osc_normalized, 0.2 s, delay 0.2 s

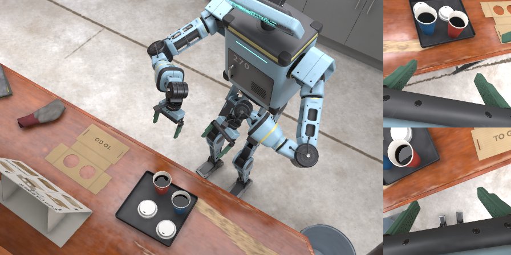R 528 -89 209, 29 2 -96, 7 -100 0, 110. L 443 111 209, 61 -14 -78, -21 -98 1, 110. Base. Camera 1308 637 1676, -47 -36 -80, -69 72 9

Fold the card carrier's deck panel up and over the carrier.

[0.000, 0.000, 0.000, 0.000, 0.000, 0.000, -1.00, 0.000, 0.000, 0.000, 0.000, 0.000, 0.000, -1.00, 0.073, -0.117, 0.012]
